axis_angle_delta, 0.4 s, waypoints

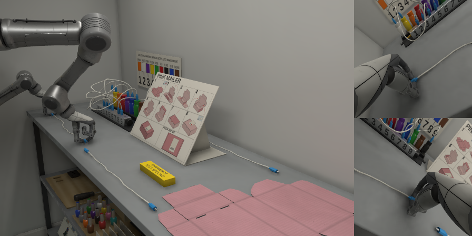R 450 -168 853, 0 0 -100, 100 0 0, 0, tips 18 39 122, 19 63 123, 7 48 68, -11 46 60. L 453 338 853, 0 0 -100, -100 0 0, 0, tips 18 -39 122, 19 -64 123, 7 -48 69, -11 -46 61. Base. Camera -9 -1559 1361, 53 80 -28, 83 -56 -1

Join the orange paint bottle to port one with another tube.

right position: 0.0 -0.1 0.0; rotation: -1.00 0.02 0.00 2.3; gripper: 0.0; thumb: -0.1 0.4 -0.1; index: 0.1 -0.5 -0.2; middle: 0.0 0.0 0.0; ring: 0.0 -0.1 0.1
left rotation: 1.00 -0.05 0.00 2.7; gripper: 0.0; thumb: 0.0 -0.5 -0.1; index: 0.0 0.4 -0.1; middle: 0.0 0.0 0.0; ring: 0.0 -0.1 0.0
base: 0.0 0.0 0.0
